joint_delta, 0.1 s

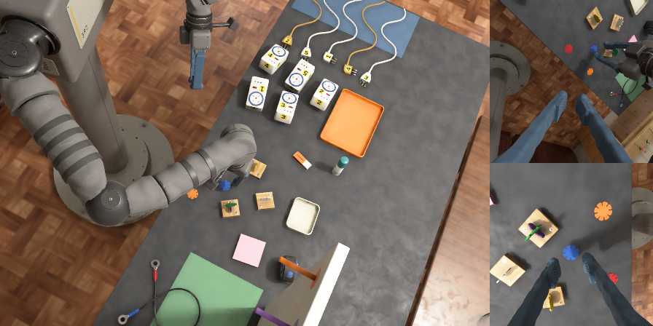R joints 73 42 -86 93 -132 102 -58, 539 -222 61, -5 1 -100, -97 22 5, 36. L joints 139 12 -133 124 -57 23 -87, 396 -55 260, 9 -44 -89, 39 -81 44, 16. Camera 592 -737 1390, -1 40 -92, 97 24 9

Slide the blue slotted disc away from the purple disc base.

R496500500499498495502500 L517374379502576205726498
